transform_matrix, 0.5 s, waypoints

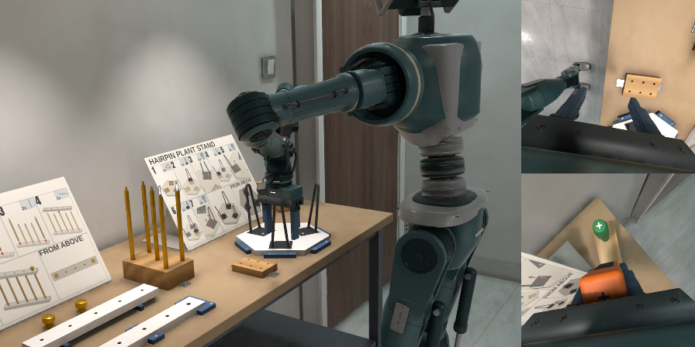R 650 -268 209, 27 -16 -95, -49 -87 1, 42. L 296 255 131, -1 -1 -100, 99 -11 0, 75. Base. Camera -540 1491 647, 57 -79 -24, -82 -58 -4
right matrix: 0.830 -0.485 0.274 0.650 -0.459 -0.874 -0.160 -0.268 0.317 0.007 -0.948 0.209; gripper: 0.042
left matrix: 0.114 0.993 -0.006 0.296 0.993 -0.114 -0.008 0.255 -0.009 -0.005 -1.000 0.131; gripper: 0.075
base: 0.000 0.000 0.000

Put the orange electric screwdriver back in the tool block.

right matrix: 0.833 -0.479 0.276 0.650 -0.453 -0.878 -0.158 -0.267 0.318 0.006 -0.948 0.169; gripper: 0.032
left matrix: 0.114 0.993 -0.005 0.295 0.993 -0.114 -0.008 0.255 -0.009 -0.004 -1.000 0.131
